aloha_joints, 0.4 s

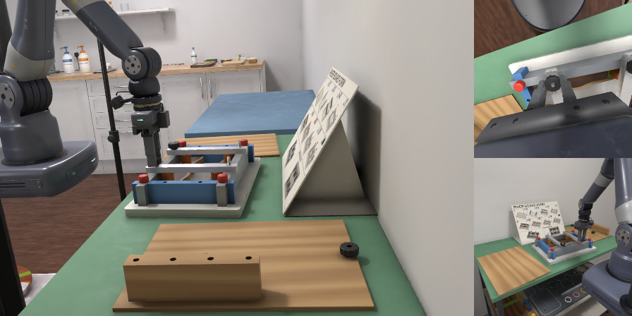R joints 14 30 108 0 42 167, 415 -90 99, 0 0 -100, 1 100 0, 29. Torso joints 509. Base. Camera 723 -1046 379, -11 95 -28, 99 9 -7
[0.242, 0.527, 1.879, -0.008, 0.726, 2.912, 0.27, 0.509, 0.000, 0.000, 0.000]

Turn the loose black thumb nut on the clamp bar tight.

[0.245, 0.530, 1.879, -0.005, 0.724, 2.728, 0.36, 0.508, 0.000, 0.000, 0.000]
